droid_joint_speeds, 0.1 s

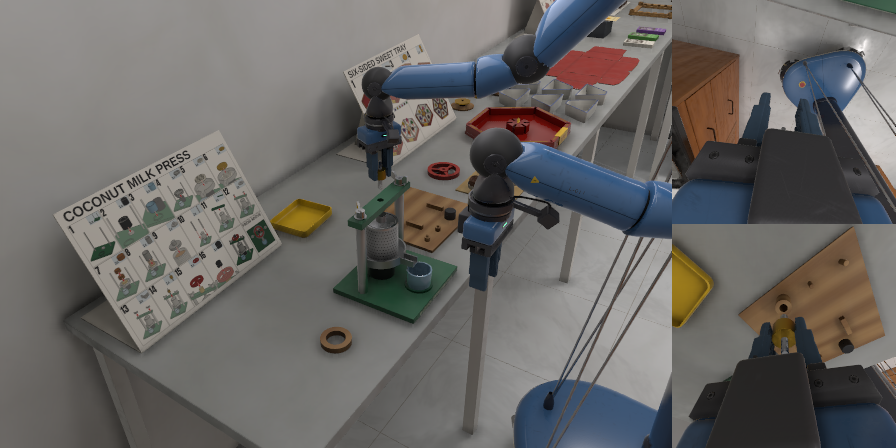R joints 5 33 52 0 -85 46, 618 -265 113, 0 0 -100, -78 -63 0, 29. L joints -3 -8 118 0 -110 -20, 380 200 174, 0 0 -100, -40 -92 0, 34. Torso joints 824. Base. Camera 436 1015 788, 19 -82 -54, -98 -19 -6

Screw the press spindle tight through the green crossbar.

[-0.08, -0.04, 0.17, 0.00, -0.13, -0.44, 0.83, 0.00, 0.00, 0.00, 0.00, 0.00, 0.00, 0.64, 0.000, 0.000, 0.000, 0.00]
